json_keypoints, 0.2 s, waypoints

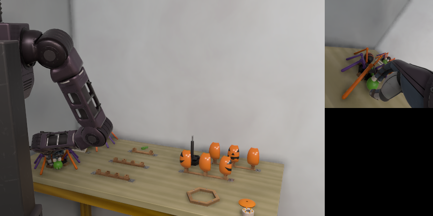R 418 -20 58, 34 6 -94, 93 -16 33, 28, tips 12 19 105, 20 60 105, 5 59 105, -9 34 55, -18 33 50. Base. Camera -887 -440 611, 97 -3 -24, -3 -100 0
{"arm": {"points": [377.1, -27.9, 171.2, 395.4, -16.5, 50.7, 440.0, -24.2, 66.3], "thumb": [12.4, 19.1, 104.7], "index": [19.6, 59.8, 105.2], "middle": [5.0, 59.2, 105.4], "ring": [-8.5, 34.3, 55.2], "little": [-18.2, 33.0, 49.7]}, "base": [0.0, 0.0, 0.000]}

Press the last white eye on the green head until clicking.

{"arm": {"points": [379.0, -29.3, 160.3, 395.1, -18.3, 39.5, 439.2, -25.9, 53.9], "thumb": [12.3, 19.1, 104.7], "index": [20.6, 58.7, 105.2], "ring": [-8.6, 34.3, 55.3], "little": [-17.5, 32.7, 48.8]}, "base": [0.0, -0.1, 0.000]}
